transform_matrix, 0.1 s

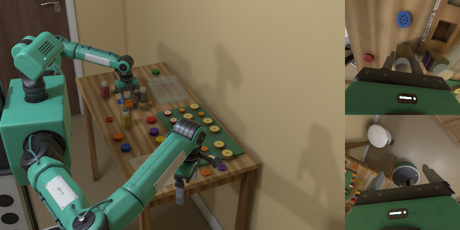R 502 -401 285, 0 0 -100, -56 -83 0, 110. L 413 520 58, -1 -1 -100, 97 23 -1, 44. Base. Camera 263 -1279 1154, 18 81 -55, 98 -21 1
right matrix: 0.831 -0.556 -0.003 0.502 -0.556 -0.831 0.003 -0.401 -0.004 -0.001 -1.000 0.285; gripper: 0.110
left matrix: -0.226 0.974 -0.007 0.413 0.974 0.226 -0.008 0.520 -0.007 -0.009 -1.000 0.058; gripper: 0.044
base: 0.000 0.000 0.000

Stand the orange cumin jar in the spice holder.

right matrix: 0.831 -0.556 -0.003 0.502 -0.556 -0.831 0.002 -0.401 -0.004 0.000 -1.000 0.285
left matrix: -0.226 0.974 -0.006 0.413 0.974 0.226 -0.008 0.519 -0.006 -0.008 -1.000 0.063; gripper: 0.032
